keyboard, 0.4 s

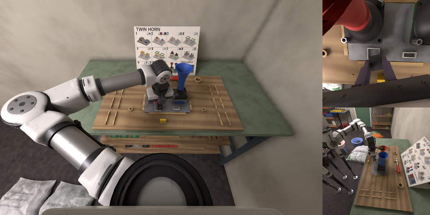R -8 486 392, -3 99 13, 97 0 24, 27. Base. Head 0 52. Camera 1423, 0 79 61, 100 0 0

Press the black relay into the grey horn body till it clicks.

> a9 f6 w10 e11 x12
